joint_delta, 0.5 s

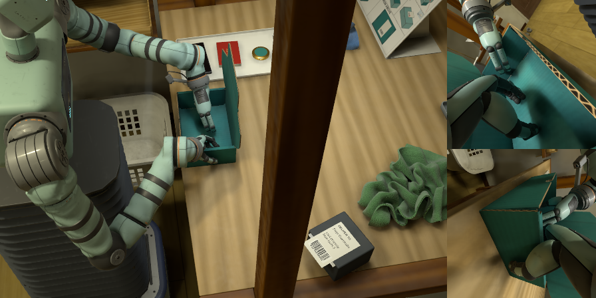R joints 17 17 -38 113 36 -72 -26, 426 -24 829, 59 -10 -80, 14 99 -3, 17, tips 14 28 103, 18 58 105, 3 57 105. L joints 24 34 -29 104 83 -80 -27, 426 118 815, 18 -1 -98, -10 99 -2, 45, tips 10 -11 104, 17 -68 105, 4 -69 105. Torso joints 274. Base. Camera 309 -953 2082, 9 60 -79, 99 -17 -1

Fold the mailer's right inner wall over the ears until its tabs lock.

R499501496484493521492484t498507498i499494498m501493498 L494494501483499511478501t503501501i501499501m500501500 B500500500
